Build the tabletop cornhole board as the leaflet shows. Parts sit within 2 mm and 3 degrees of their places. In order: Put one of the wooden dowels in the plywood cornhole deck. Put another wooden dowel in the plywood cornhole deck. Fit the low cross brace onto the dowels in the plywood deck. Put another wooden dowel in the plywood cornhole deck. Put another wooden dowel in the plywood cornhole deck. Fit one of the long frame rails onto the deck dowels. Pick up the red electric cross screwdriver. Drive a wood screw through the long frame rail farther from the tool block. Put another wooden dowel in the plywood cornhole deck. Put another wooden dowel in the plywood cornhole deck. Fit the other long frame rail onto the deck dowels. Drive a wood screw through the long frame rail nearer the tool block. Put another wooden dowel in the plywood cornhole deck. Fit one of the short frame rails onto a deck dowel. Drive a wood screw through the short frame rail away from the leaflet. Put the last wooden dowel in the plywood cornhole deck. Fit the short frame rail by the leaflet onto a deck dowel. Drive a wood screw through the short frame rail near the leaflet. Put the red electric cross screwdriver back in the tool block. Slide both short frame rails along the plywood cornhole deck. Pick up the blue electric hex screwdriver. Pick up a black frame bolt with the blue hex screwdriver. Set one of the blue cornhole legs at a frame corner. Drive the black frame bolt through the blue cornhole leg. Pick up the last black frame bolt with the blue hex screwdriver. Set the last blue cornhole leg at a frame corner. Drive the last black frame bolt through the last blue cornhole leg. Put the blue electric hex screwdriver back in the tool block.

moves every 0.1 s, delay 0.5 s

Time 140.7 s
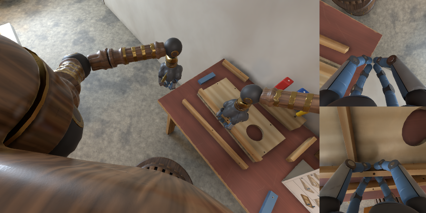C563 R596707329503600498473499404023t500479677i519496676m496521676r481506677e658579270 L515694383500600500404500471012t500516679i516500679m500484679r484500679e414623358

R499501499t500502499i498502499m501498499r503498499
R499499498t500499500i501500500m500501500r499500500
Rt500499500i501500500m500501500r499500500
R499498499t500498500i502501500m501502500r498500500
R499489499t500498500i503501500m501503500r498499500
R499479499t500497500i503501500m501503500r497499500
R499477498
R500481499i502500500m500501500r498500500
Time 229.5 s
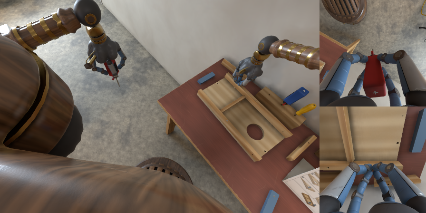C563 R627699391500600499523501597007t500487679i512499679m500513679r487500679e637580299 L443649375501600500409501458048t500532678i528496676m493465678r461504679e354589321

Rt500513493i482500490m500483490r517500491 Lt502475486
Rt500510495i486501493m500487493r513500493 Lt502475486
Ri487500494m500488494r512500494 Lt502475486
Rr511500494 Lt502475486
R501521497 Lt502475486
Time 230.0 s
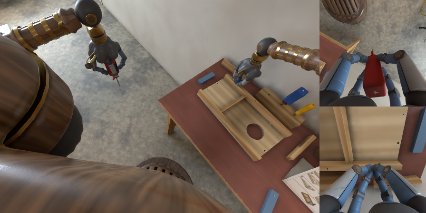C563 R628701393500600500523500597003t500488680i510499681m500511681r489500680e636581301 L444649376501600500409501458048t500532678i528496676m493465678r461504679e355589323

Lt502475486
R502521496 Lt502475486
Lt502475486
Lt502475486
Lt502475486
R501517496 Lt502475486
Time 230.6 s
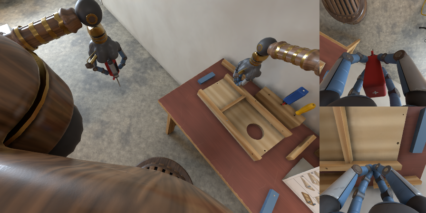C563 R628701393500600500523500597002t500489680i510499681m500511681r490500680e636582302 L444649376501600500409501458048t500532678i528496676m493465678r461504679e355589323

R501506497 Lt502475486
R503495494 Lt502475486
R508488487t500509495e512485491 Lt502475486
R513484477t500510495i487500492m500487493r512500493e518481486 Lt502475486
R519488465i486500491m500486492r514500492e524485477 Lt502475486
R525495457t500511494i484500491m500485491r515500492e527491471 Lt502475486
R528499455t500512493i483500490m500483490r516500491e526493469 Lt502475486
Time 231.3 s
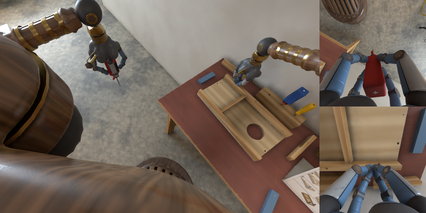C563 R627700391500600500523501597003t500489680i510500681m500511681r490500680e637580299 L443649375501600500409500458048t500532678i528496676m493465678r461504679e354589321

R529502456e524493467 Lt502475486
R528502456t500511494i484500491m500484491r515500491e522494467 Lt502475486
R527500457t500506497i492501496m499492496r508500496e520494467 Lt502475486
R527500456r507501496e518494467 Lt502475486
R528500455i492501495e517495465 Lt502475486
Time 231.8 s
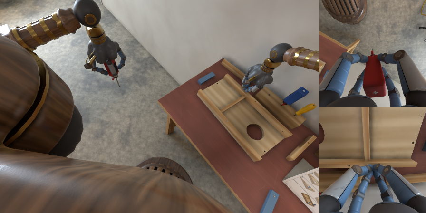C563 R638696373500600501523499597002t500489680i510500681m500511681r490500680e651571284 L443649375501600500409501458048t500532678i528496676m493465678r461504679e353589321

R528500455t500506496m499492495e515495466 Lt502475486
R527501456i492501495e513496467 Lt502475486
R526501459e511496468 Lt502475486
R522502464t500505497r507500496e510508466 Lt502475486
R515503475e507516473 Lt502475486
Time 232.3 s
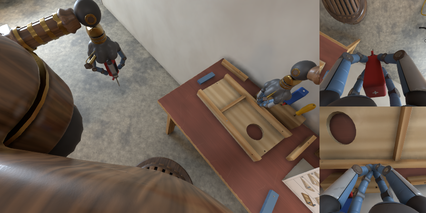C563 R655697346500600501523499597003t500489681i510500681m500512681r489500681e663566263 L443650375501600500409501458048t500532678i528496676m493465678r461504679e353589321

R507508487m500492496e502515489 Lt502475486
R502510495i493501496e500512500 Lt502475486
R500511499r507499496e498510505 Lt502475486e501499504
R499513499t500506497i492501496r507500496 Lt502475486
R500515499t500509495i487501493m500487493r512500493 Lt502475486
